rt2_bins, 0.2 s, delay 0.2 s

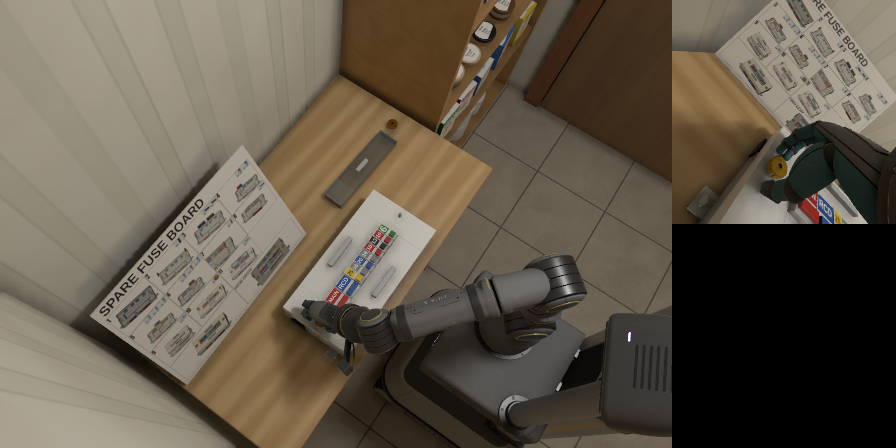R 402 274 78, 3 0 -100, 100 0 3, 38, tips 13 14 104, 20 64 105, 6 65 105. Base. Camera 252 487 1290, 19 -31 -93, -81 -58 3

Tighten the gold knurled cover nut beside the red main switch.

0 128 128 128 128 128 128 136 128 128 128 128 128 128 128 128 128 128 128 128
